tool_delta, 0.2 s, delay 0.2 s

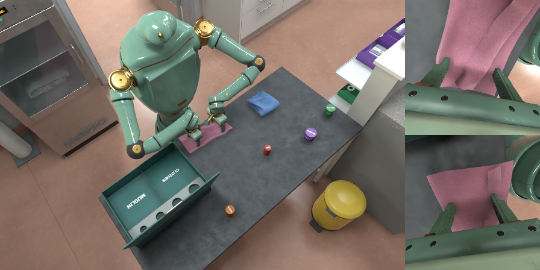R -152 1384 781, 0 100 0, -63 0 77, 67. L -21 1384 870, 0 100 -1, -62 0 78, 82. Base. Camera 1398, -6 86 50, 100 8 0

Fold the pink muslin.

R503498481501500500494 L496497480501500500488 B500500500
